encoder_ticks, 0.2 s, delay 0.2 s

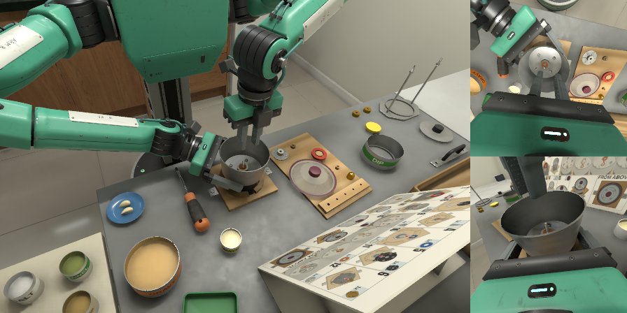R joints 93 38 -121 124 -23 -38 -67, 558 2 51, 63 74 -26, 76 -65 -1, 105. L joints 120 16 -114 96 118 -73 70, 555 12 140, 0 0 -100, -1 100 0, 24. Torso joints 541. Base. Camera 906 -231 550, -58 35 -74, 46 89 6
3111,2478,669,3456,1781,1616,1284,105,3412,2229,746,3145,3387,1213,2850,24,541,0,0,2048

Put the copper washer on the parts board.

3113,2476,665,3457,1785,1611,1279,96,3383,2210,727,3142,3364,1251,2863,24,541,0,0,2048
